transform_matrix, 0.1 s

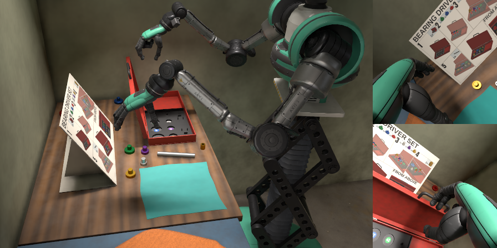R 575 -195 324, 9 2 -100, 98 16 10, 39, tips 15 20 124, 24 74 125, 6 74 125, -10 40 66, -22 39 60. L 545 244 260, 0 0 -100, -100 0 0, 96, tips 15 12 123, 21 -106 124, 4 -106 125, -13 -107 122, -28 -104 102. Base. Camera 359 1146 810, 3 -86 -51, -100 -6 3
right matrix: -0.159 0.983 0.093 0.575 0.987 0.157 0.023 -0.195 0.008 0.095 -0.995 0.324; gripper: 0.039; thumb: 0.015 0.020 0.124; index: 0.024 0.074 0.125; middle: 0.006 0.074 0.125; ring: -0.010 0.040 0.066; little: -0.022 0.039 0.060
left matrix: 0.000 -1.000 0.000 0.545 -1.000 0.000 0.000 0.244 0.000 0.000 -1.000 0.260; gripper: 0.096; thumb: 0.015 0.012 0.123; index: 0.021 -0.106 0.124; middle: 0.004 -0.106 0.125; ring: -0.013 -0.107 0.122; little: -0.028 -0.104 0.102
base: 0.000 0.000 0.000

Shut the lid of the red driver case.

right matrix: -0.210 0.967 0.141 0.626 0.978 0.208 0.034 -0.208 0.004 0.145 -0.989 0.312; little: -0.021 0.039 0.060
left matrix: 0.000 -1.000 0.000 0.545 -1.000 0.000 -0.001 0.244 0.001 0.000 -1.000 0.260
